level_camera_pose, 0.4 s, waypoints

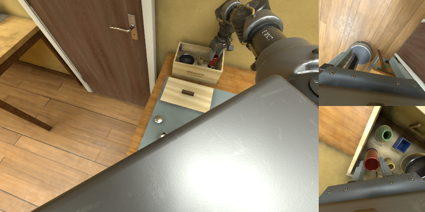R 334 642 677, 0 100 0, -90 0 -43, 40. L -502 421 64, 0 100 0, 5 0 100, 110. Base. Head -30 62. Camera 739, 0 88 47, 100 0 0
R583660419500600500410500457040 L375605266500600500505500600110 B500500500 E500500

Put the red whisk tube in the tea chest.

R584662419500600500410500457030
